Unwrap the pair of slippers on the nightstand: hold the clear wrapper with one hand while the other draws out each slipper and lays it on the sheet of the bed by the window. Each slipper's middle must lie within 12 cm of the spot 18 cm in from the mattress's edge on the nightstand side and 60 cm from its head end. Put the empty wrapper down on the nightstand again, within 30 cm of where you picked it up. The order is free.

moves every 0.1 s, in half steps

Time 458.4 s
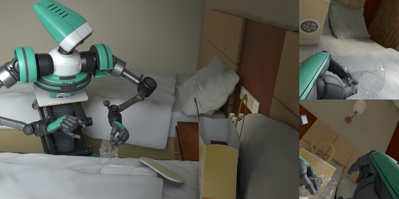C519 R432641553589544487543410489030t515516625i515578625m506544574r490540566l479539559e299631582 L467658557467549419411514544000t515462625i524450626m509449627r490457556l478458551e503626679

hold
L514498512502498498500e509484509
L532498521505498495500
L545500531507498495500
L550498535507498493500
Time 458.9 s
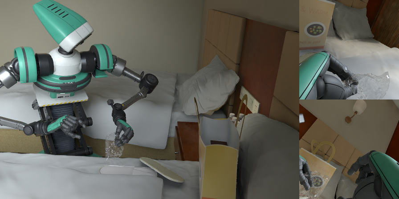C519 R432642553589544487543410489030t515516625i515578625m506544574r490540566l479539559e299631582 L474658562470553421411515544000t515461625i524450626m509449627r490457556l478458551e505622683

L555498540507496491500
L561498543506496489500
L564500547509496491500
L564498547509496491500
L566498544508494489500
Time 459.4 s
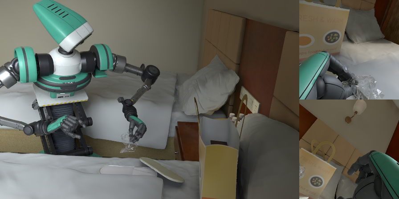C519 R432642553589544487543410489030t515516625i515578625m506544574r490540566l479539559e299631582 L491658573478561424411520541000t515461625i524450625m509449627r490457556l478458551e507612695

L564498545508496489500
L564498545509496491500
L564498545509496491500
L564500545508496489500
L564500547508494489500
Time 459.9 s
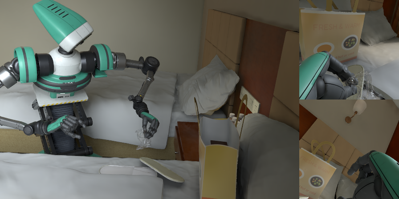C519 R432642553589544487543410489030t515516625i515578625m506544574r490540566l479539559e299631582 L508658585487568428412525540000t515461625i524450626m509449627r490457556l478458551e506601705

L564500545509494491500
L566500544509496491500
L566502544510496488500
L564502545510494488500
L562504545510492488500
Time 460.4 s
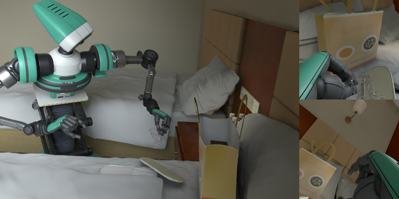C519 R432642553589544487543410489030t515516625i515578625m506544574r490540566l479539559e299631582 L525659598498575434413530538000t515461625i524450625m509449627r490457556l478458551e504592712

L562508545510492488500
L562512545512492486500
L562514545512490486500
L559512543512488486500
L559512543512488486500e496500511
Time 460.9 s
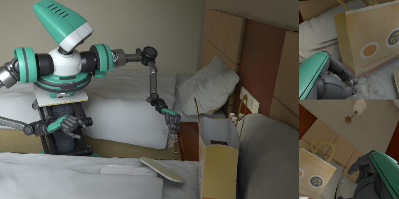C519 R432642553589544487543410489030t515516625i515578625m506544574r490540566l479539559e299631582 L541663610512581443413537534000t515461625i524450625m509449627r490457556l478458551e503587715

L562514545514490486500
L561514543514490484500
L560518545514490486500
L559514543512490486500
L562514545512488486500
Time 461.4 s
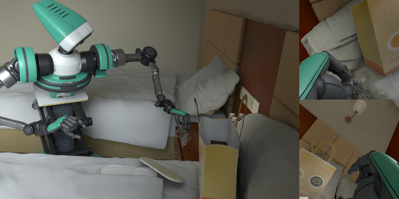C519 R432642553589544487543410489030t515516625i515578625m506544574r490540566l479539559e299631582 L558667622528585454416544531000t515461625i524450625m509449627r490457556l478458551e502587716

L560514545512488484500
L559516543512490486500
L557516542512490486500
L553520538510492488500
L544524534509492491500
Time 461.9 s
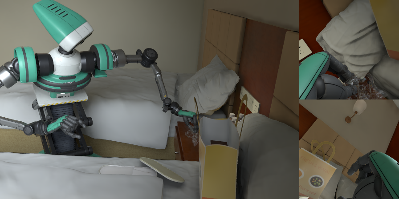C519 R432641553589544487543410489030t515516625i515578625m506544574r490540566l479539559e299631582 L572671632540585465419550529000t515461625i524450625m509449627r490457556l478458551e503590715

L537528529507494493500
L530532526
L524536523502498498500
L519538519
L517534516
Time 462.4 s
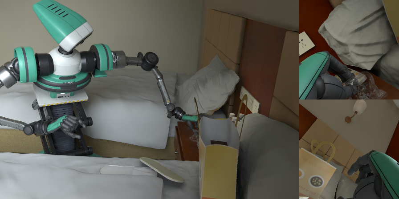C519 R432642553589544487543410489030t515516625i515578625m506544574r490540566l479539559e299631582 L580681639544584469420552528000t515462625i524450625m509449627r490457556l478458551e504595712

L516530514
L514526512
L510524511
L505514507
hold
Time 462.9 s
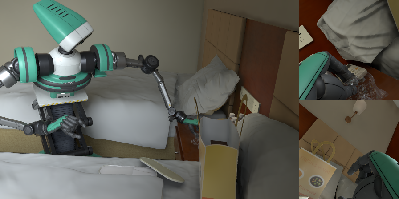C519 R432642553589544487543410489030t515516625i515578625m506544574r490540566l479539559e299631582 L583687642544584469420552528000t515462625i524450625m509449627r490457556l478458551e505599709

hold
hold
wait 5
L510504502
L519508505
L525512506
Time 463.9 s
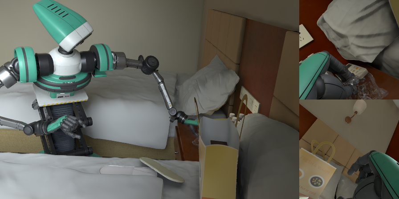C519 R432641553589544487543410489030t515516625i515578625m506544574r490540566l479539559e299631582 L584687642544584469420552528000t515462625i524450625m509449627r490457556l478458551e505600708

L528512508
L525514506
L526512508
L525512506
L528510508
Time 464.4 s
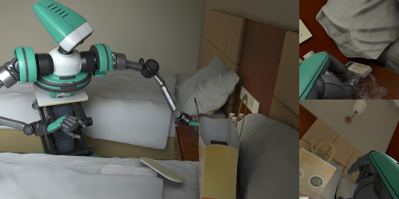C519 R432641553589544487543410489030t515516625i515578625m506544574r490540566l479539559e299631582 L592691644544584469420552528000t515462625i524450625m509449627r490457556l478458551e506605705

L523512506
L519512507502500502500
L507516505507498505500
L497514505509496509500
L488516504510496511500
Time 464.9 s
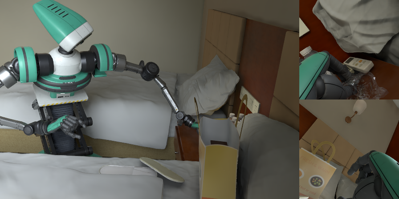C519 R432642553589544487543410489030t515516625i515578625m506544574r490540566l479539559e299631582 L595695646541587473417548529000t515461625i524450625m509449627r490457556l478458551e506608702

L488516504510498511500
L488516504509498509500
L486514504507498507500
L485510506
L485508506
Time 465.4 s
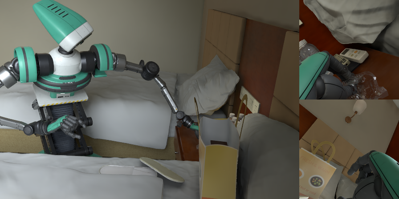C519 R432642553589544487543410489030t515516625i515578625m506544574r490540566l479539559e299631582 L592699647535591480414540531000t515461625i524450625m509449627r490457556l478458551e506607703

L485506508
L483506507
L483506507
L483508507
L485508508
